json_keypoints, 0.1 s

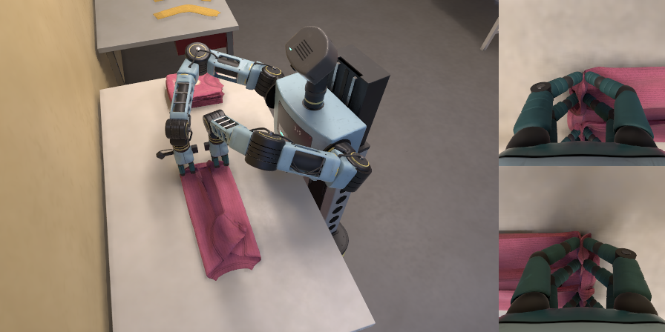R 452 -180 16, 0 0 -100, -20 -98 0, 2, tips 19 -9 129, 19 9 128, -19 9 128, -19 -9 128. L 328 -155 15, 0 -1 -100, 20 98 -1, 1, tips 19 11 128, 19 -6 128, -19 -10 129, -19 8 128. Base. Camera 620 645 1057, -29 -55 -78, -88 47 0
{"right": {"points": [452.1, -179.9, 135.8, 454.0, -169.0, 15.8, 449.6, -190.5, 15.8], "thumb": [19.1, -9.4, 128.7], "index": [18.6, 8.7, 128.1], "middle": [-18.6, 8.8, 128.4], "ring": [-18.6, -8.8, 128.5]}, "left": {"points": [327.6, -154.7, 135.3, 329.6, -145.2, 15.2, 325.6, -165.4, 15.3], "thumb": [18.8, 10.9, 128.4], "index": [18.6, -5.9, 128.3], "middle": [-18.6, -9.9, 129.1], "ring": [-18.6, 8.0, 128.2]}, "base": [0.0, 0.0, 0.000]}

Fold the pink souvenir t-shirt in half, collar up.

{"right": {"points": [453.2, -178.5, 132.1, 454.7, -168.5, 12.1, 450.8, -188.1, 12.1], "thumb": [18.9, 10.4, 117.7], "index": [18.6, -20.9, 109.2], "middle": [-18.6, -21.0, 108.5], "ring": [-18.6, 21.1, 108.5]}, "left": {"points": [328.3, -153.0, 132.3, 329.7, -143.4, 12.2, 325.8, -163.0, 12.3], "thumb": [18.7, -8.1, 118.5], "index": [18.6, 23.0, 107.4], "middle": [-18.6, 22.1, 107.1], "ring": [-18.6, -21.9, 108.2]}, "base": [0.1, 0.1, 0.000]}
